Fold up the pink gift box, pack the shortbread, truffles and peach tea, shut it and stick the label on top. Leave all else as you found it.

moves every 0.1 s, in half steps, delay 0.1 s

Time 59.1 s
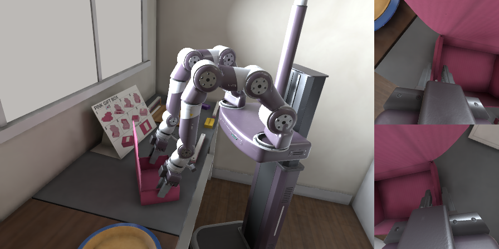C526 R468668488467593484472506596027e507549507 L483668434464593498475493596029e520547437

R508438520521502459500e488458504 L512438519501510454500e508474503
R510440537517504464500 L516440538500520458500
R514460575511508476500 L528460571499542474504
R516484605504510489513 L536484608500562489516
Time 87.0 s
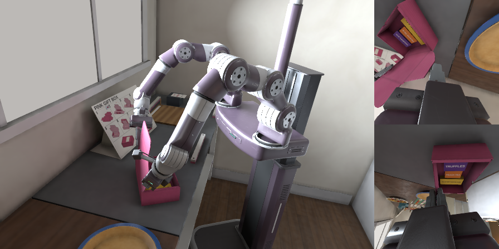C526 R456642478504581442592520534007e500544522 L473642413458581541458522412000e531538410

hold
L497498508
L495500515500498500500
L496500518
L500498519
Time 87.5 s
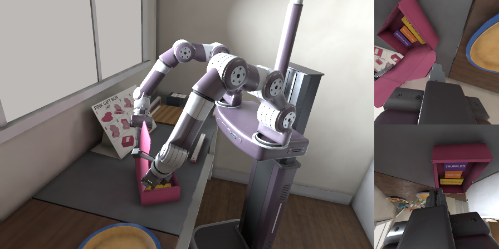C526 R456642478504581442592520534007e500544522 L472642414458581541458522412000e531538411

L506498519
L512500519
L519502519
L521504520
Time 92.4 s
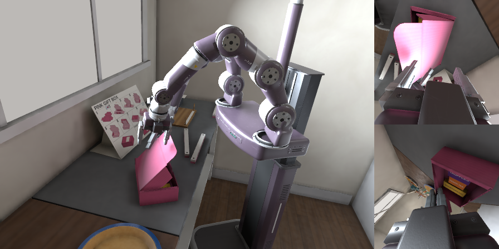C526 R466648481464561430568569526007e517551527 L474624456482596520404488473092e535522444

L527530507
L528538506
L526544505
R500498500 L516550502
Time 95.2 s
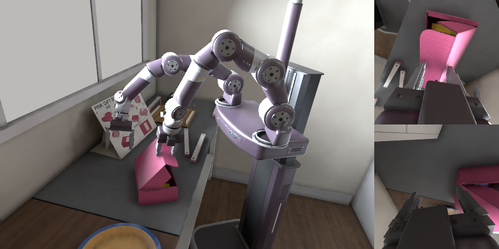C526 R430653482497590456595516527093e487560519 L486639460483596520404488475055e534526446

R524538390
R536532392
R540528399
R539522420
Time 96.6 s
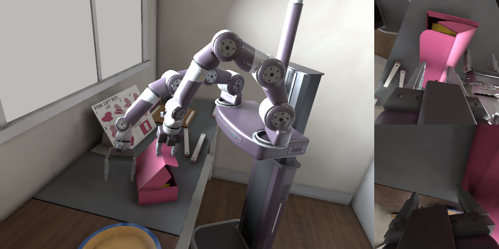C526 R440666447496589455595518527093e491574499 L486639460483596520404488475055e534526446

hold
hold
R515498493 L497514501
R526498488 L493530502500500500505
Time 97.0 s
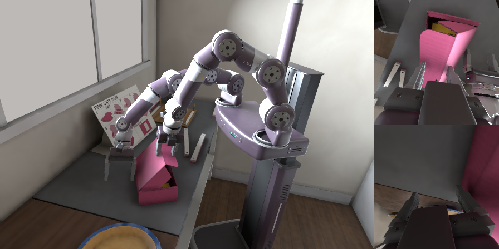C526 R440666446496589455595518527093e491573499 L486639460483596520404488475055e534526446

R520498490 L487542500
L482542498499500502505
L480536497
R504500501 L482526496499500502495
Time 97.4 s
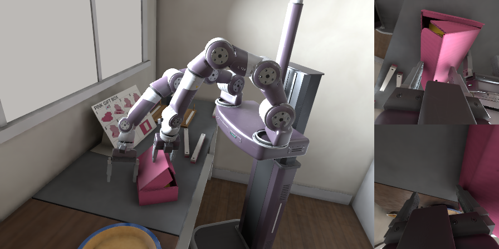C526 R443666444496589455595518527093e493571497 L483648460483597520404489475065e529532446

L488522498
L494518498
L494520500
L494524500
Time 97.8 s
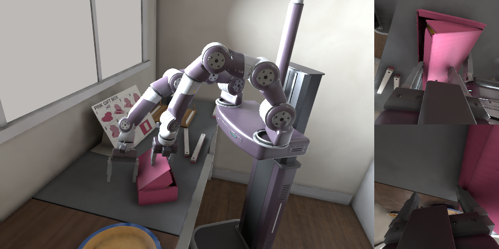C526 R443666444495589455595519527092e492572497 L481651459483597520404488475063e526536446

L494528500
R506502502501502496500 L494530498503500499508
L498530499
L506528502501500496509
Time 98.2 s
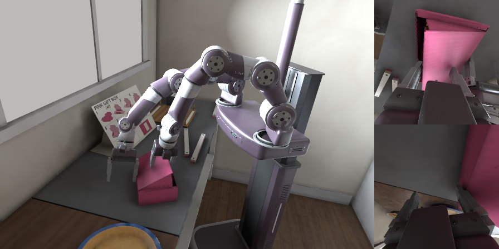C526 R443666445496589455595518526093e492572497 L482656459482596520404487475072e526539446

L513510505501500490500
L523502508504500482514
L521508507508500477500
R499496504 L513514505507500479500
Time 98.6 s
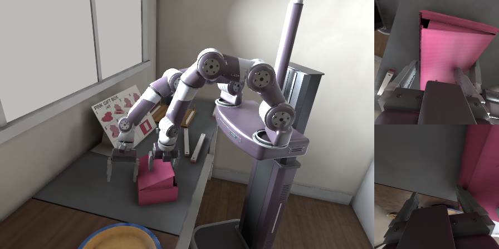C526 R443666445497589455595517526093e492571497 L483658460489597521404495474094e523541446

R481474523 L508518501505500485500
R463448546 L506518500501500490500
R463428570 L504516501
R473422584 L504508501
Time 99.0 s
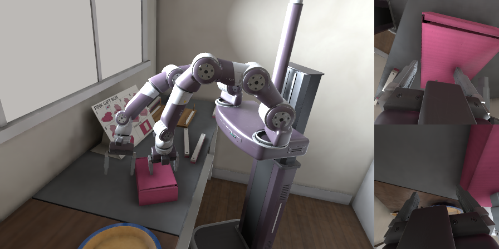C526 R438659451496589455595517526093e491568501 L484662460499597524403505474094e519544445

R481420591 L503474499
R484422594 L500440494497500503496
R496426596 L493424478491500507500
R508436598 L488430462483500511466
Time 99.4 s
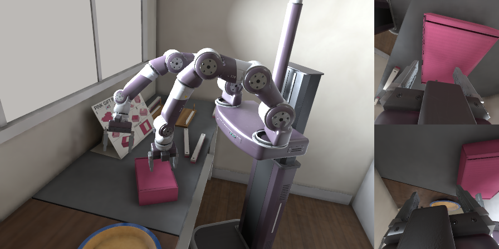C526 R434643470496589455595518526093e491554512 L484655459497597522403503474090e521541445

R526452602 L483436452479500512500
R542468604 L482440449478500514460
R548476598 L486448455481500512460
R544480585 L489458466484500509474
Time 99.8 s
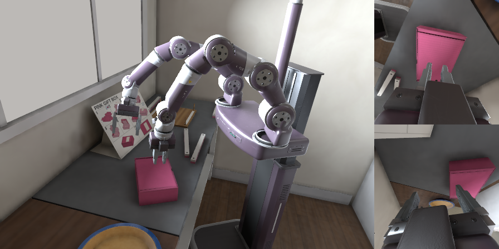C526 R439634492495589455595518526093e495541524 L480642449488599509404490474016e528530444

R528488552 L494476481490500505500
L499492491
R504500501
hold
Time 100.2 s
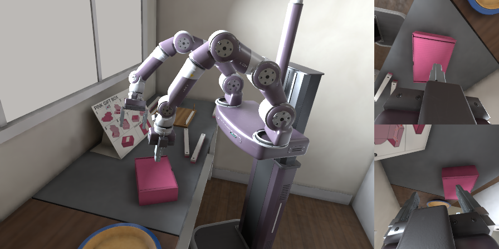C526 R444632501496589455595518526093e499536531 L479638446485599503404486475000e531526444

hold
hold
R504498499 L506498502
L506498500
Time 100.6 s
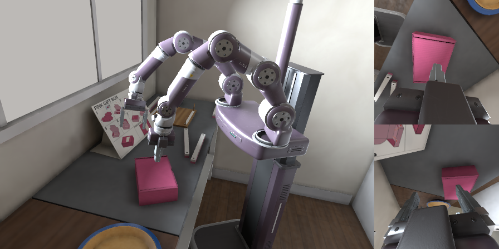C526 R444632501496589455595517526093e499536531 L479638446485599503404486475000e531526444

hold
hold
hold
B499498499
B497492494
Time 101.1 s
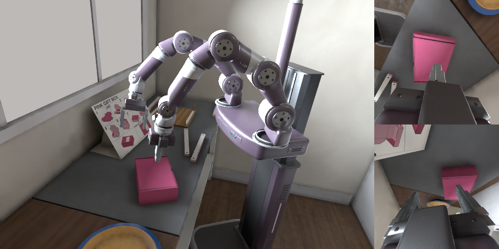C526 R444632501496589455595517526093e499536531 L479638446485599503404486475000e531526444

R504498501 B494484488
B490475482
B487467476
B483459470
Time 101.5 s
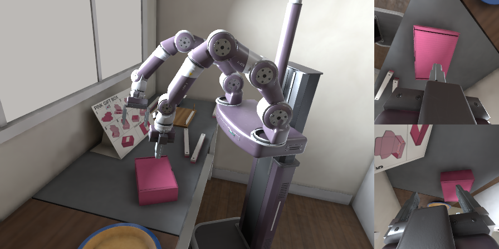C526 R445632511495590456596517523093e501535540 L479638455485599504403486478000e530526452

B480452465
B478446461
B476442458
B474438455
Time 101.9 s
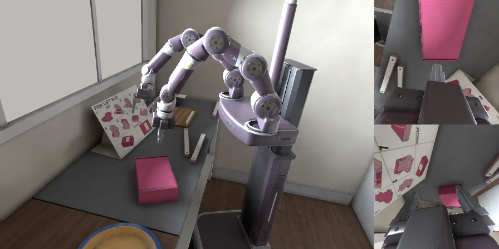C526 R451632546490589456598517514093e509535569 L478638487486599505402486488000e529526479

B473436452
B472435451
B471433451
B472435452
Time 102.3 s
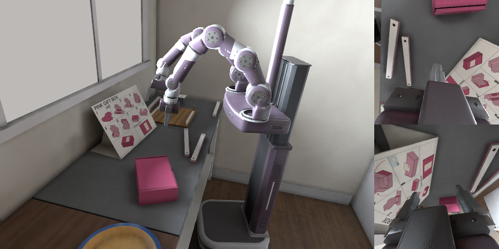C526 R463632594484589458599517500093e524535608 L483638531486599507401486501000e532526516

B473437453
B475440456
B477443459
B479449463
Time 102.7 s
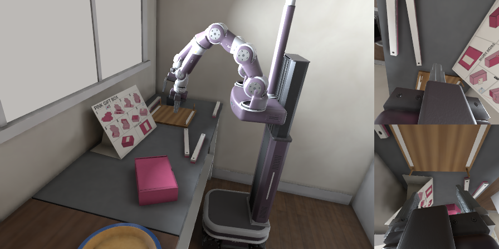C526 R483632639479589460598517486093e545536644 L493637574487599508402486515000e540526552

B481455467
B485463472
B488471478
B491478484
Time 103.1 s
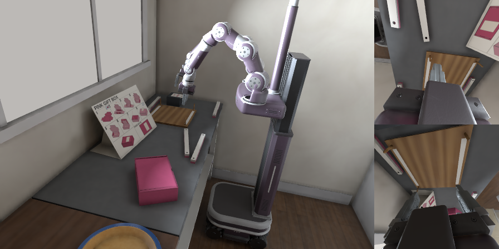C526 R501632669475589463596517477093e563536668 L505637604488599509404486525000e548526577

B495487491
hold
hold
hold
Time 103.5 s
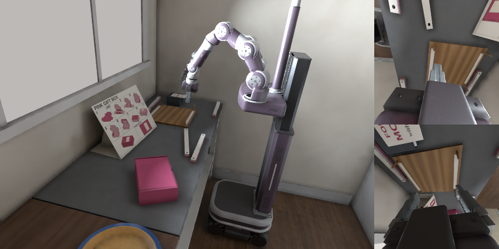C526 R507632679474589463595517474093e569536676 L509637613488599510405486528000e552526585

hold
hold
hold
hold
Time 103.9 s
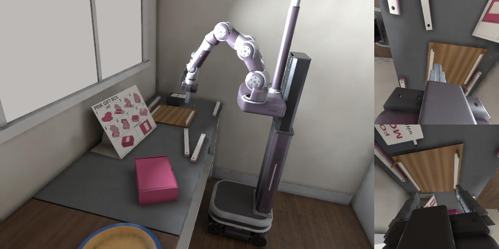C526 R507632678474589464595517474093e569536676 L509638613489599510405486527000e552526585

hold
R525520545520516492500
R548540591539530484500
R563550616550538479500
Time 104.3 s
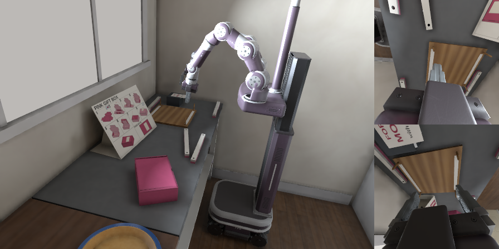C526 R508634681474592469594516471093e569535676 L509638613489599510405486527000e552526585

R560548619552538484500
R524540612548534508500
R486526599544524537497
R469506593543518553500
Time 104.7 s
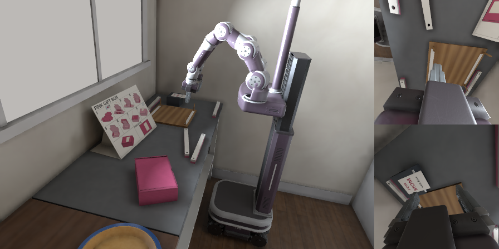C526 R518644706477597507585523453093e570536679 L509637613489599510405486527000e552526585

R471486589544516562500
R483466591544514567500
R496458579543510564500
R504474518528486554500
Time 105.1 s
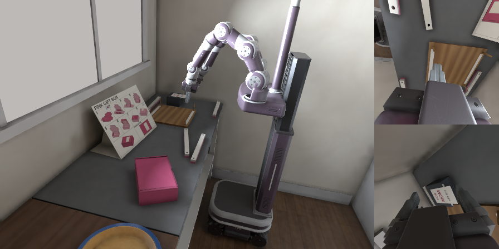C526 R512643725444573539560568458093e573541683 L509638613489599510405486527000e552526585

R510498453513460543493
R515516403501440534500
R519524386496432528496
R519522397495438521500
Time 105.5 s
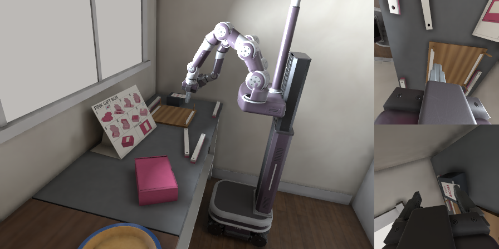C526 R514642720417547529542588479083e578549690 L509638613489599510405486527000e552526585

R516518419496452518500
R510508453496472511500
hold
R502498494
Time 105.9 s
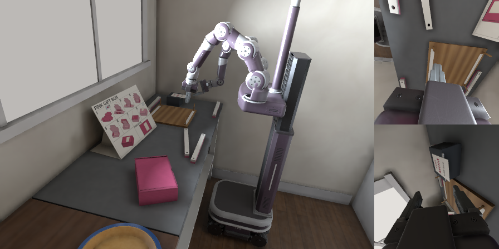C526 R516646704407536498536593490079e580558696 L509638613489599510405486527000e552526585

hold
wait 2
R499498497
R498498499
hold
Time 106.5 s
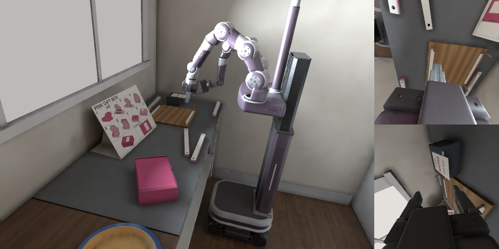C526 R516646703407536497536593490079e580558696 L509638613489599510405486527000e552526585

R501498498
hold
hold
R493528508505498515500 Le503508497
R484560520510498531471
